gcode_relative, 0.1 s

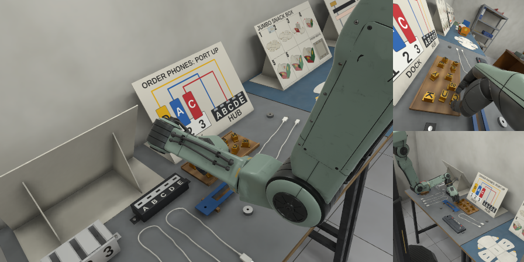R 509 -235 43, 16 -15 -98, -55 -83 4, 11, tips 19 35 148, 21 77 150, 8 53 90, -13 48 80. Base. Camera 115 357 660, 48 -68 -56, -86 -49 -14

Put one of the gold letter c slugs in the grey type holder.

G91 G1 X0.3 Y0.0 Z-2.2 A0.1 B0.1 C-0.1 S10.8
